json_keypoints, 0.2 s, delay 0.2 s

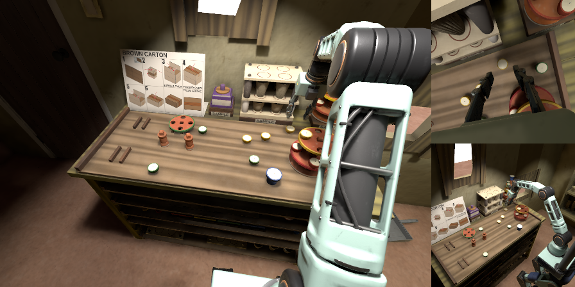R 681 -106 139, 23 -2 -97, -8 -100 1, 56. Base. Head 8 45. Camera 1 146 606, 70 10 -71, 14 -99 0
{"arm": {"points": [653.6, -103.0, 255.7, 683.8, -68.2, 138.6, 677.7, -143.6, 139.1]}, "base": [0.0, 0.0, 0.000], "head": [0.136, 0.786]}

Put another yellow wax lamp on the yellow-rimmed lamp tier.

{"arm": {"points": [673.4, -100.2, 208.9, 711.5, -69.6, 93.0, 696.5, -143.7, 93.2]}, "head": [0.137, 0.788]}
